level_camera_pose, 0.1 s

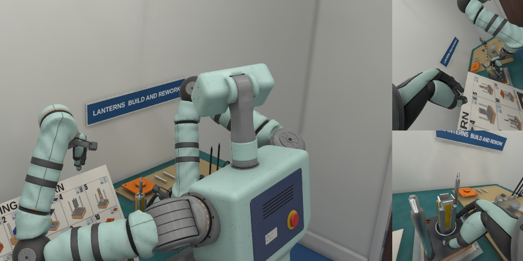R -107 893 1457, -61 79 -4, -4 2 100, 34, tips 12 7 105, 13 70 105, 5 37 55. L -264 633 1260, 1 99 17, -5 17 -98, 9, tips 13 -29 105, 18 -50 105, 4 -50 106. Base. Camera 957, 2 39 92, 100 -5 0
R473723614439579496496502600034t500500500i500500500m500500500 L434658565501599517495517402009t500500500i500500500m500500500 B500500500

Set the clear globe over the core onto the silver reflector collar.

R474722614439579496496501600034t500501500m500500506 L434658565501599517495517402008i500500499
